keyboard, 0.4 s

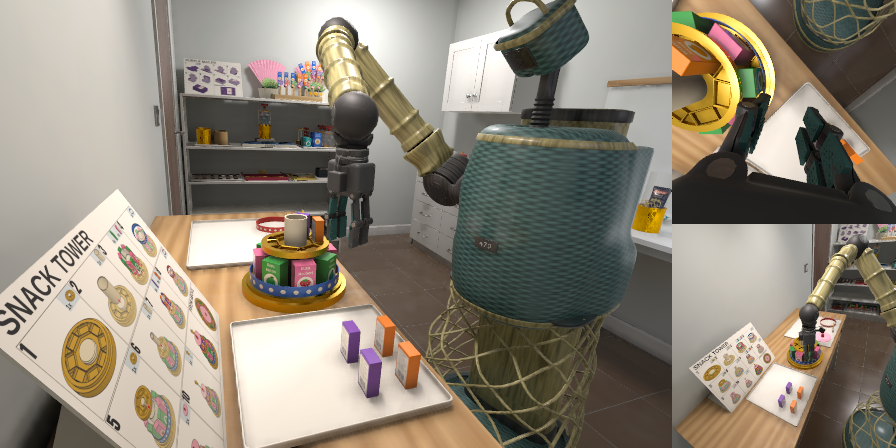R 34 228 701, 0 100 1, 73 1 -69, 46. Camera 400, 1 29 96, 100 -5 0

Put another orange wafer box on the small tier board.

> d45 f26 s73 e14 z3
